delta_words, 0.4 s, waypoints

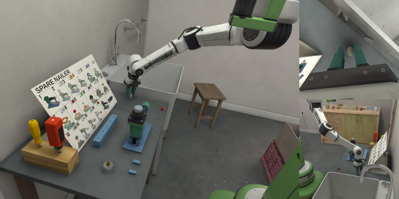R -55 616 1064, -10 99 14, 82 0 57, 30. Base. Camera 657, 6 52 85, 99 -11 0

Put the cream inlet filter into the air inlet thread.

R right 1 up 1 away 1 tipaway 0 close 22 B500500500
